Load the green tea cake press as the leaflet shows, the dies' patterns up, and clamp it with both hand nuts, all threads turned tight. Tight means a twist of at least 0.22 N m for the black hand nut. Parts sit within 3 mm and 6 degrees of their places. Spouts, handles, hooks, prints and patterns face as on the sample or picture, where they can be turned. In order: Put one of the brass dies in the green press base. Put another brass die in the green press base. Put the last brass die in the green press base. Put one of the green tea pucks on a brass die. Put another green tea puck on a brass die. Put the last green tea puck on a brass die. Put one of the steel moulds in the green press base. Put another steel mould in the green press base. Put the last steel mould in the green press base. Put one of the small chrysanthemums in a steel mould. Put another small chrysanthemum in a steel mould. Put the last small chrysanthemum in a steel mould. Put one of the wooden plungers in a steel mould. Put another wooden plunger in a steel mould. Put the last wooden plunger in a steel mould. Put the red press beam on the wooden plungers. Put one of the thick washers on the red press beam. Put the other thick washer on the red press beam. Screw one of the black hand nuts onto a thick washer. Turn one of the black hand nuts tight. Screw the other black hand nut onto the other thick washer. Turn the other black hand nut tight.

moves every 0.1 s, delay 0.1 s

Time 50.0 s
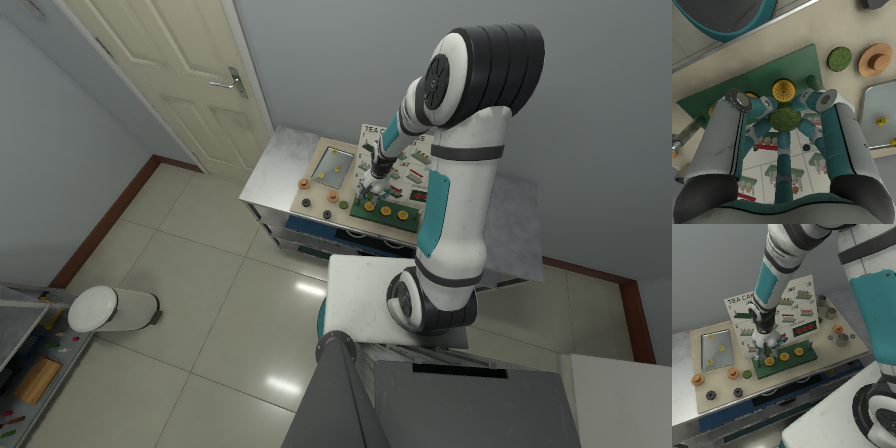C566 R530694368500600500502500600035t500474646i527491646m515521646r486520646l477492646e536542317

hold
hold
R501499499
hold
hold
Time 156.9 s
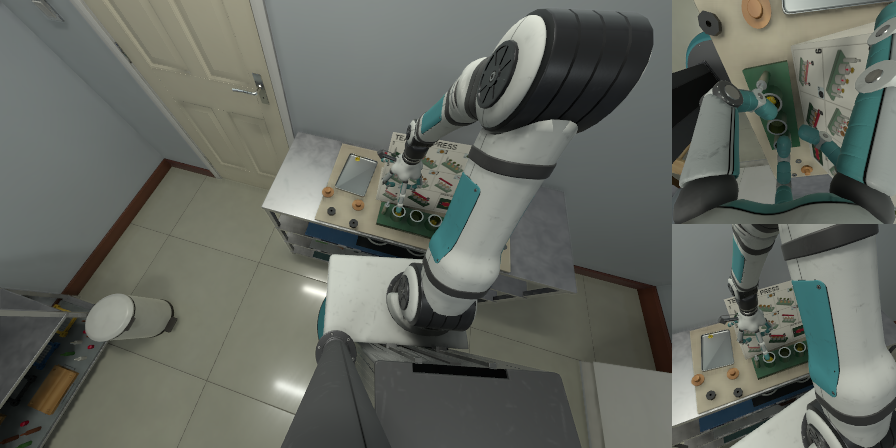C566 R549675373501600500597499523036t500474632i613464629m515521632r485521633l390464632e544535308

R467499535500482501500
R467502536501482500500
R468504537501482500500
R470506537500482501500
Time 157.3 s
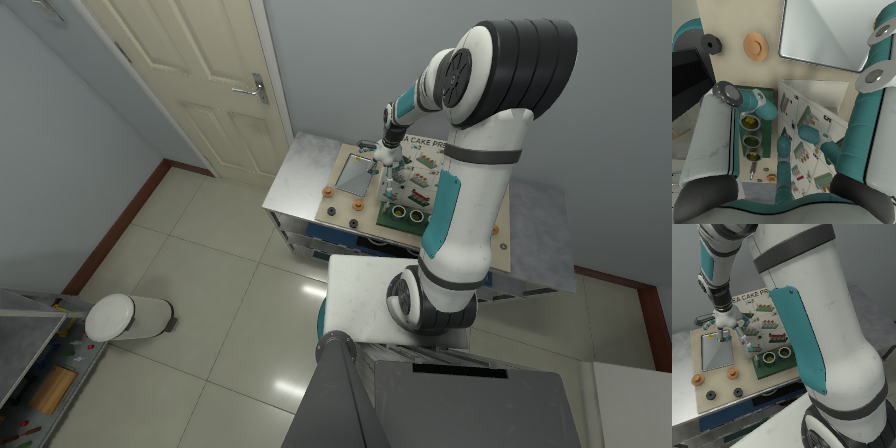C566 R536675387501600500589500545036t500474632i613464629m515521632r485521633l390464632e540540315

R472509538500482501500
R475511539501482501500
R479513541501482501500
R483515542501482500500
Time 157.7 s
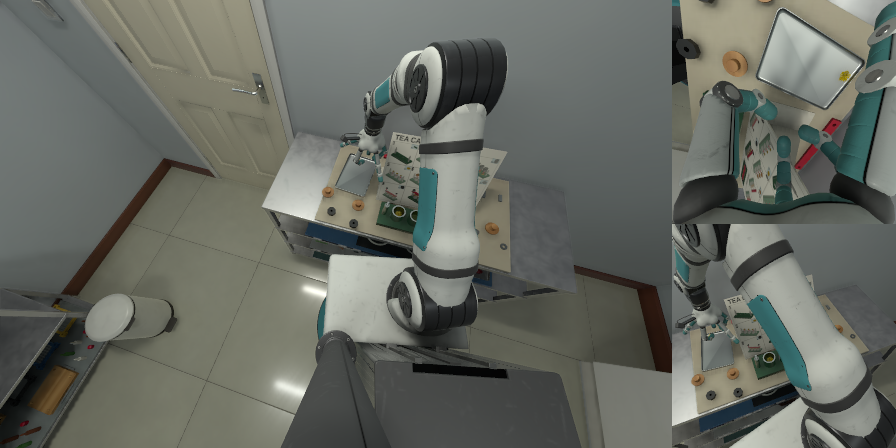C566 R524679404500600499574500567036t500474632i613464629m515521632r485521633l390464632e534551326

R490517543501482500500
R497519544501482501500
R504522543501482501500
R507524539501483500500
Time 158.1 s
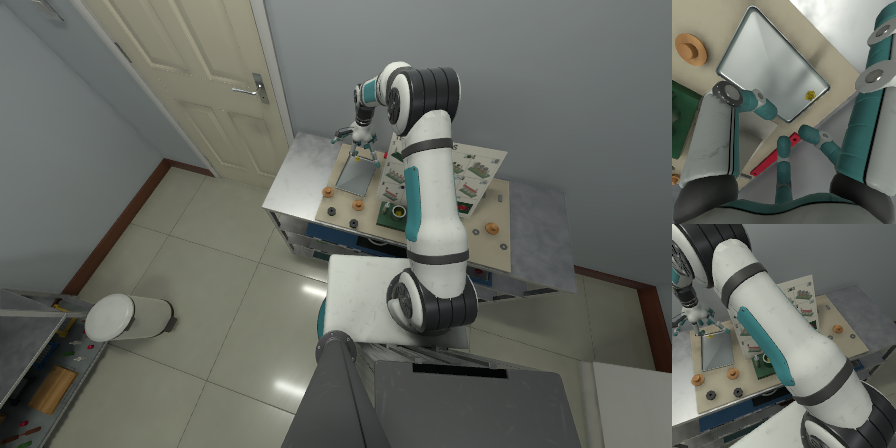C566 R518687423500600499553500585036t500474632i613464629m515521632r485521633l390464632e531568338

R507525530501485500500
R505524521501487500500
R503520512501490500500
R502515504501494500500
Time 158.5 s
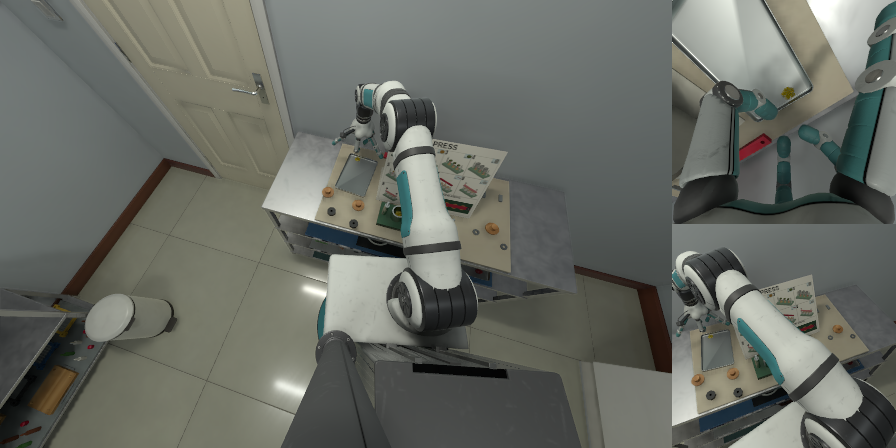C566 R521698436500600499532501595036t500474632i613464629m515521632r485521633l390464632e532588347

R501508500501497500500
R501503500
hold
hold
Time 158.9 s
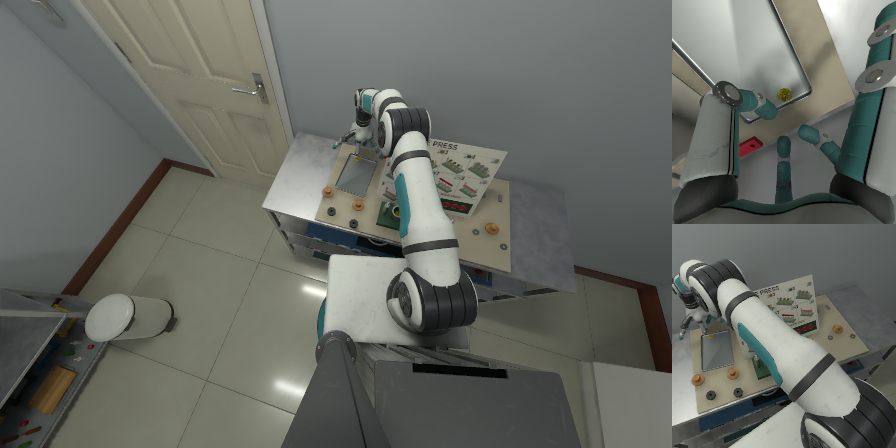C566 R521703438500600500526500597036t500474632i613464629m515521632r485521633l390464632e532593348

hold
hold
R501498498
hold
hold
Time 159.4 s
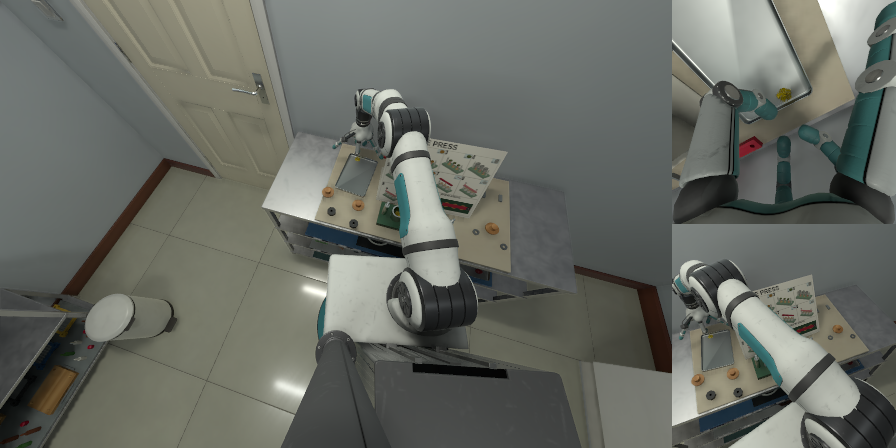C566 R521703438500600500526500597036t500474632i613464629m515521632r485521633l390464632e532592348

hold
R500513497500498501500
R499527495500496501500
R500535496500497500500
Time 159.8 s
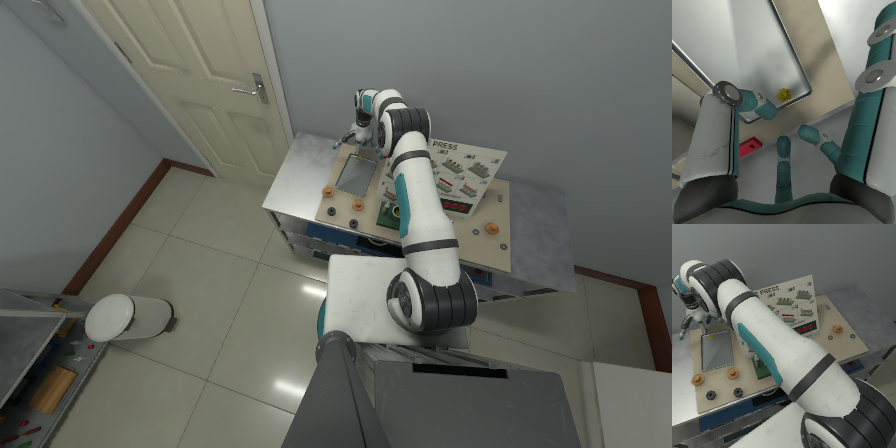C566 R521704438500600500525500597036t500474632i613464629m515521632r485521633l390464632e532593348

R500532498
R500526498
R500517497
R499509491
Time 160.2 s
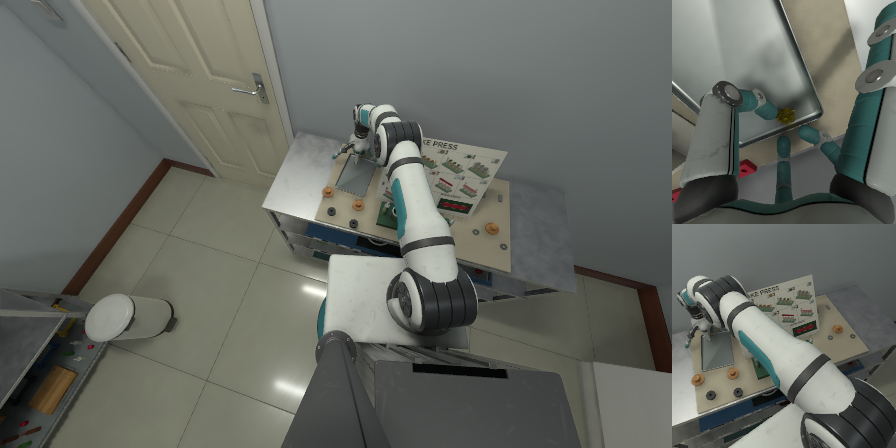C566 R520718437500600500522500597036t500474632i613464629m515521632r485521633l390464632e531604349

R498503485
R497500482
R497500483
R498500490
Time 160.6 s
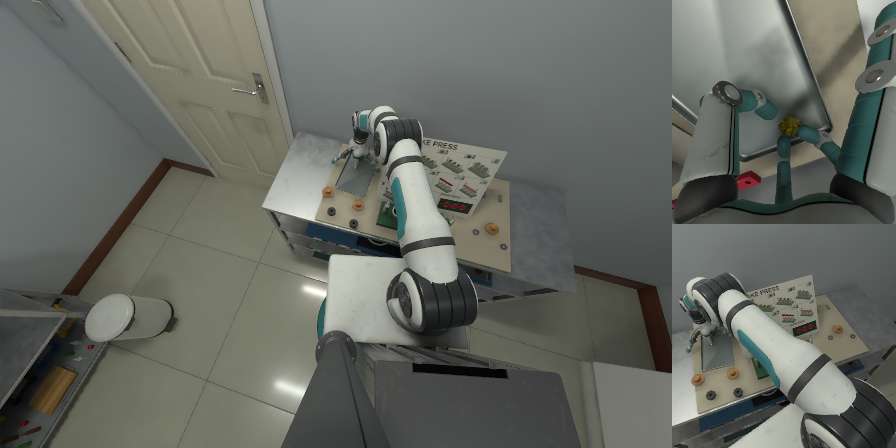C566 R519721432500600500522500597036t500474632i613464629m515521632r485521632l390464632e531599349

hold
R502500501
R503501503
R502500503
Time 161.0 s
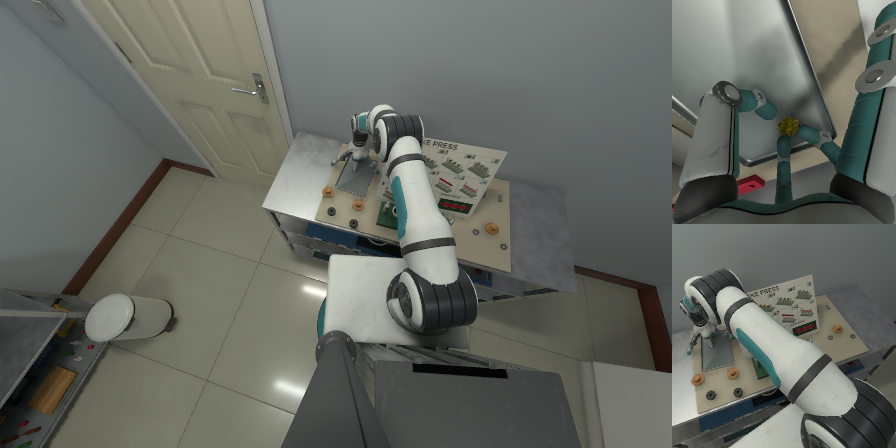C566 R519722430500600500522500597036t500474632i613464629m515521632r485521632l390464632e530598349

R501499501
hold
Rt500502500m499499500r501499500l497499497
Rt500505500m497496500r503496500
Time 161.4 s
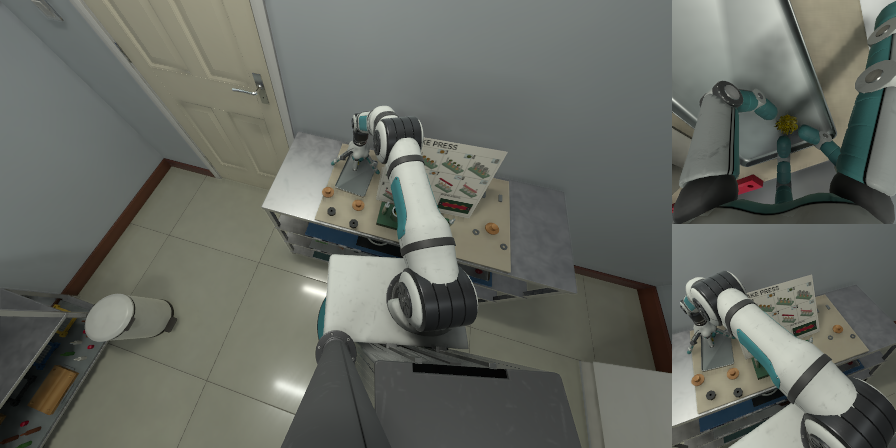C566 R519722431500600500523500597035t500475632i613464629m515521632r485521632l390464632e530599349

hold
Rt500504500m497496500r503496500
Rt500504500m497496500r503496500
Rt500504500
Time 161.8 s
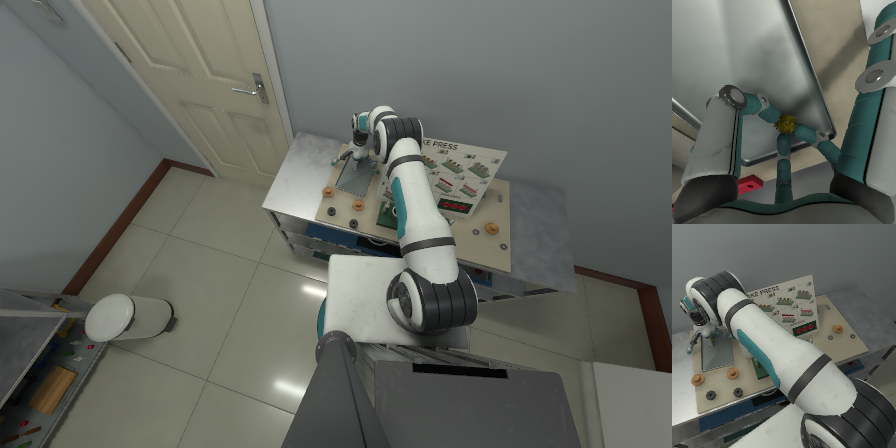C566 R519722431500600500522500597024t500480632i613464629m512516633r488516633l390464632e530599349

Rt500500499i498500502m499499499r501499499l499499499
Ri496501503
Rt500499499i496501504l501500500
R501499499500499500500t500501500l501501501
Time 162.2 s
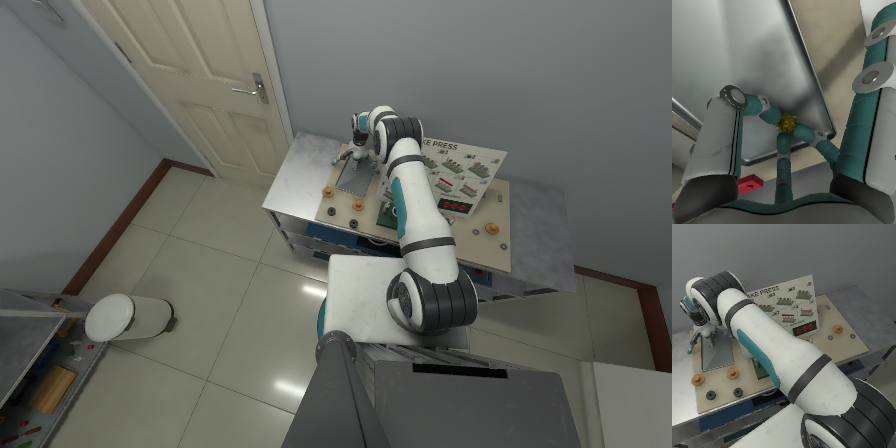C566 R519722431500600500522500597023t500480632i609464632m511516632r489515632l390464631e530599349

Ri497501503l501501501
Ri499500501l504501503
Rm500499500l503501503
Rl503501502
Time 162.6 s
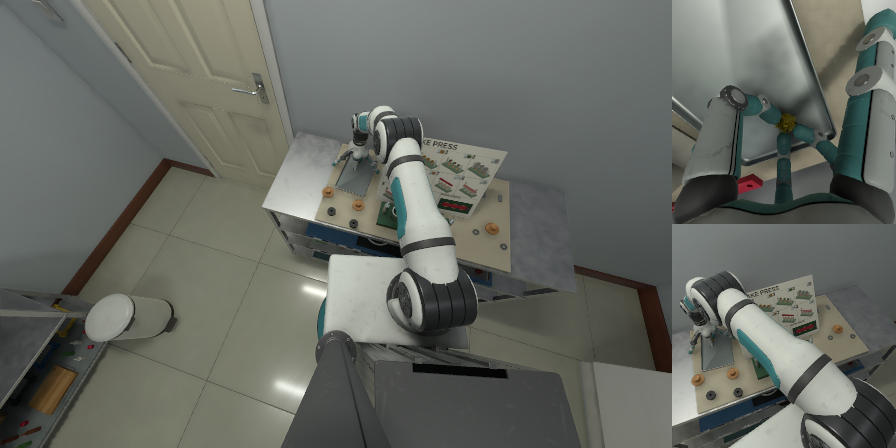C566 R519722431500600500522500598022t500481632i608465634m511516632r489515632l392465634e530599349

Rl502501501
Rl501500500
hold
hold
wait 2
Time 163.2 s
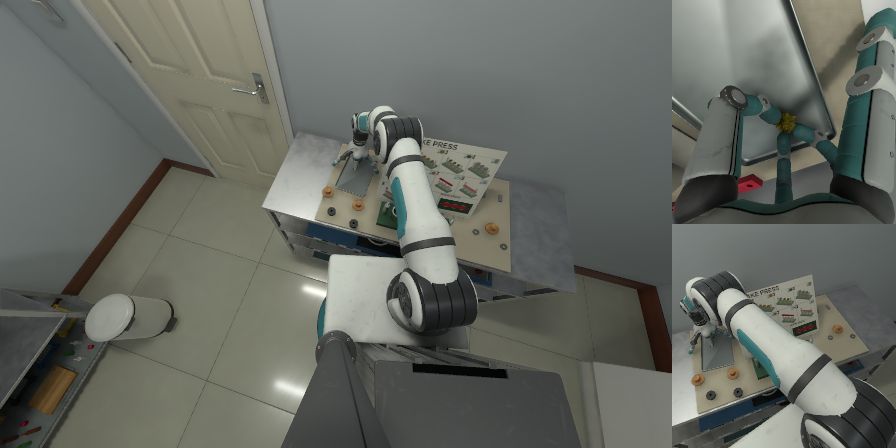C566 R519722431500600500522500598022t500481632i608465634m512516632r489515632l394465635e530599349

hold
R501498499
R501496499
R501494499
R501492499
R500491499
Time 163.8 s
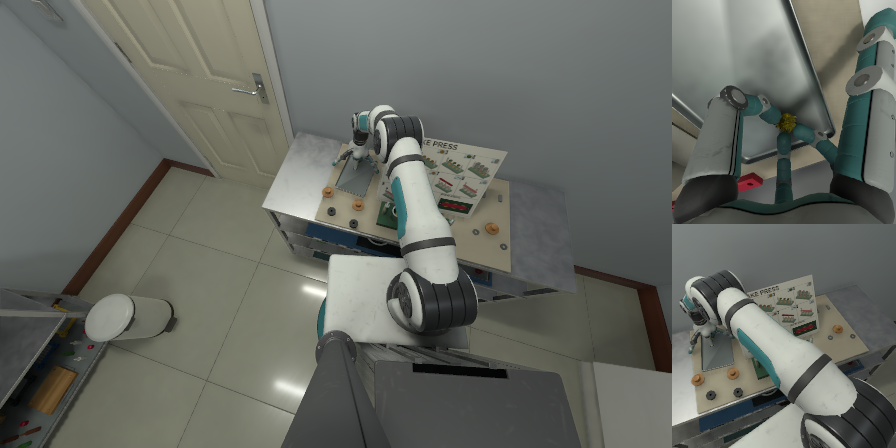C566 R519721431500600500522500598022t500481632i608465634m512516632r489515632l394465635e530598349

R500490499
R500487498
R499478495
R497470490
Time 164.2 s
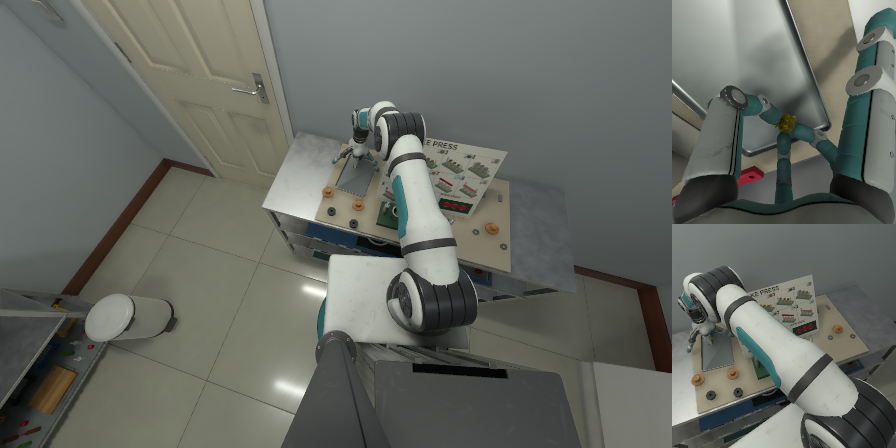C566 R519717431500600500522500598022t500481632i608465634m512516632r489515632l394465635e530595348

R492465479500501500500
R488463468
R489464460500502500500
R494468456
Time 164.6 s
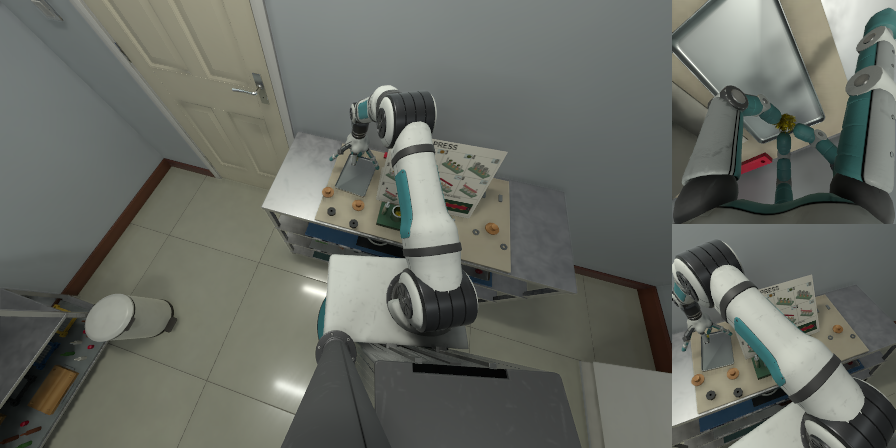C566 R515701421500600500523500597022t500481632i608465634m512516632r489515632l394465635e528572340

R505473454499502500500
R516477453
R526481455499501500500
R532485457499502500500
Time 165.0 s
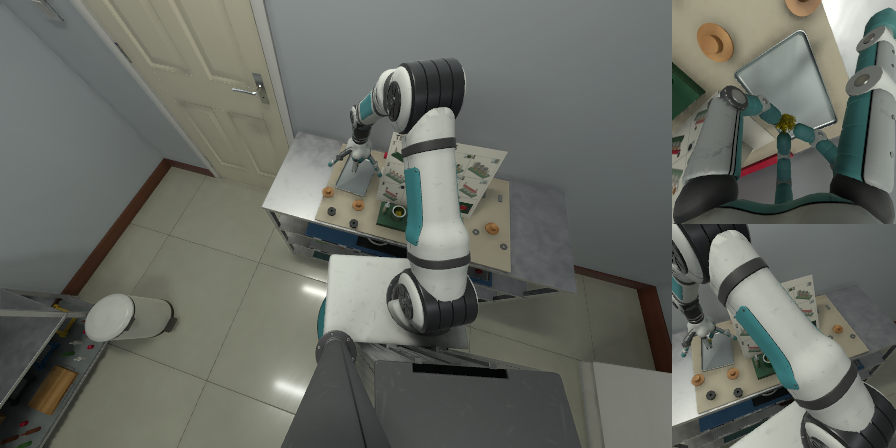C566 R518691401500600500525499597022t500481632i608465634m512516632r489515632l394465635e531554329

R537488459
R539490461500502500500
R541490463
R542491464499501500500
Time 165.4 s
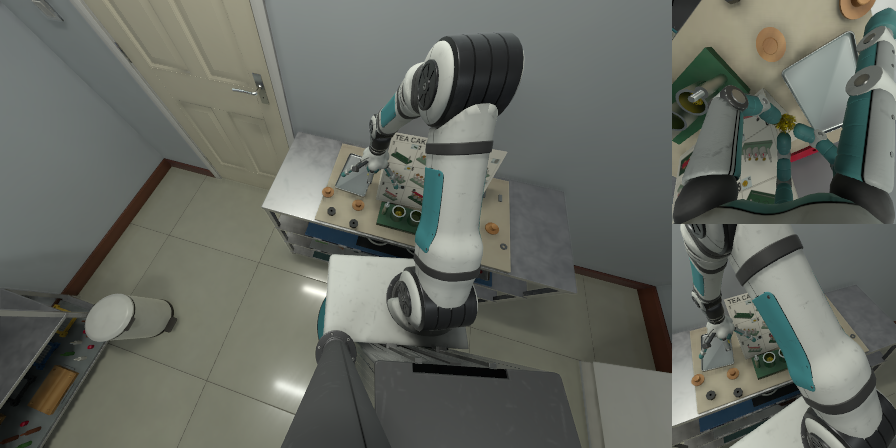C566 R532686387500600501527499596022t500481632i608465634m512516632r489515632l394465635e537545321

R543492465499502500500
R543493465
R544494466500501500500
R544495466500502499500
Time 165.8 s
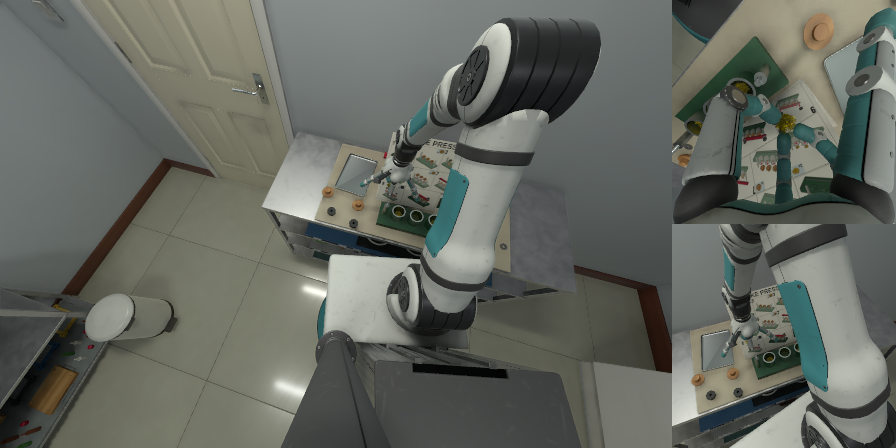C566 R549683372499600500530500596022t500481632i608465634m512516632r489515632l394465635e546538312

R544499467
R542504469499501500500
R536512474499501500500
R528517479500502499500
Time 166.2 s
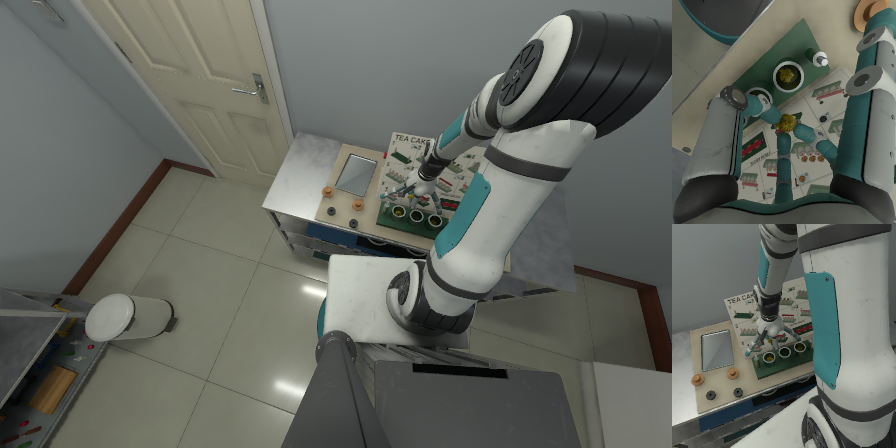C566 R570684357499600500532500595022t500481632i608465634m512516632r489515632l394465635e556535306

R516519487
R507516494
R502510497
R501503499
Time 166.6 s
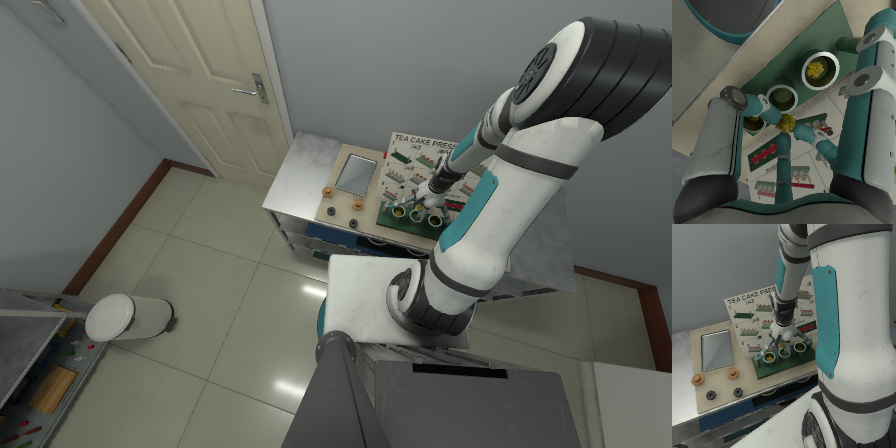C566 R576691352500600500533500594022t500481632i608465634m512516632r489515632l394465635e560538309

hold
hold
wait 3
R500500499m499500500r501499500l500500501
hold
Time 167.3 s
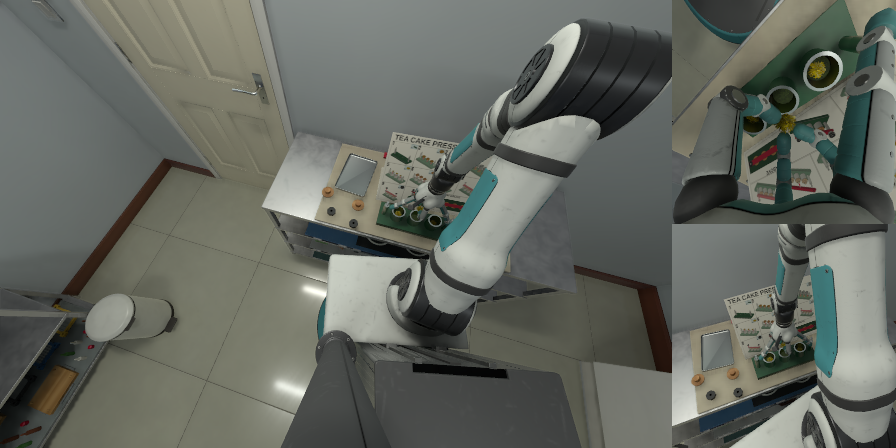C566 R576692352500600500533500594022t500481632i608465634m512516632r489515632l394465635e560538309

R500500499
Rl499500499
hold
R500501499
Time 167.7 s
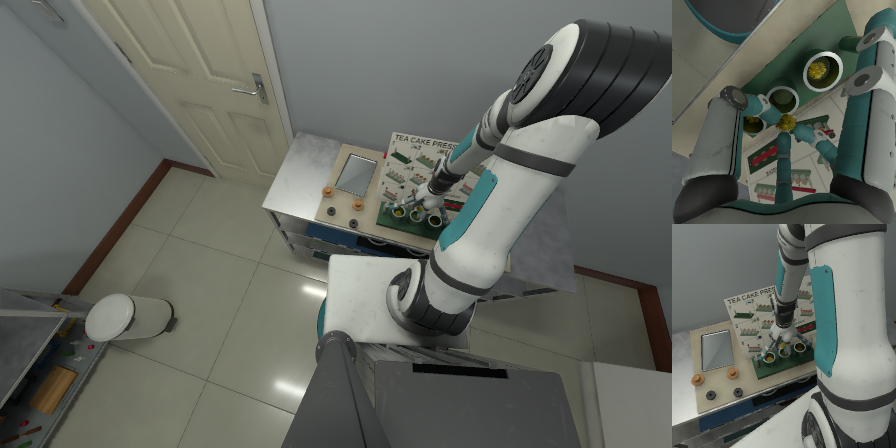C566 R576692352500600500533500594022t500481632i608465634m511516633r489515632l394465635e560538309

R500511499
R501522499
R501528499
R500526499
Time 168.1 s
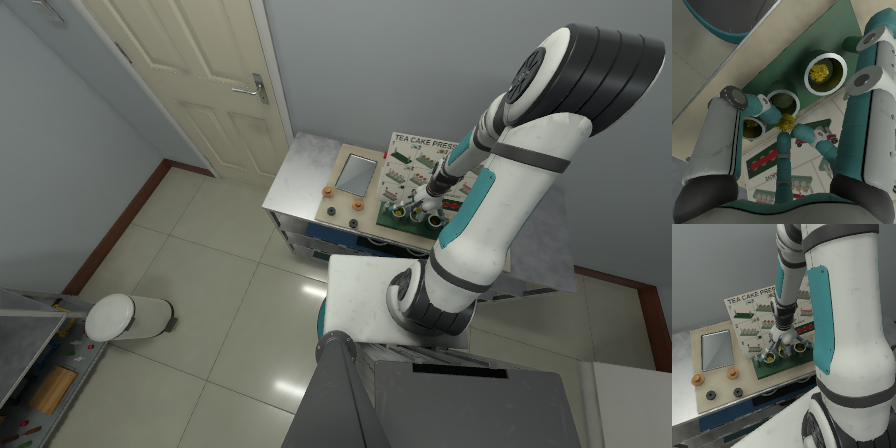C566 R576697352500600500533500594022t500481632i608465634m511516633r489515632l395466636e561541313

R500519499
R500512499
R500506499
hold
